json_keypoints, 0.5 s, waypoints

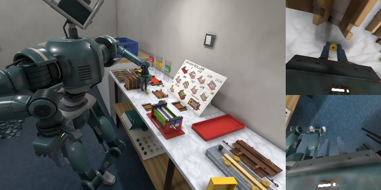R 270 -346 174, 0 1 -100, 26 -96 -1, 25. L 170 532 18, 1 0 -100, 49 87 0, 24. Base. Camera 623 -551 597, -34 81 -48, 91 41 4
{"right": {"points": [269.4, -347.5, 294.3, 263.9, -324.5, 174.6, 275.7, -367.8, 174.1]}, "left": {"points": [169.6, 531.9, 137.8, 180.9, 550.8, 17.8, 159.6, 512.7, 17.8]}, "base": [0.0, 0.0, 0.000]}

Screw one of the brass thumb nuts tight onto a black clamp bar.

{"right": {"points": [269.3, -347.7, 294.3, 263.8, -324.6, 174.6, 275.6, -367.9, 174.1]}, "left": {"points": [179.4, 520.1, 250.5, 184.4, 529.2, 130.6, 176.2, 510.9, 130.5]}, "base": [0.0, -0.1, 0.000]}
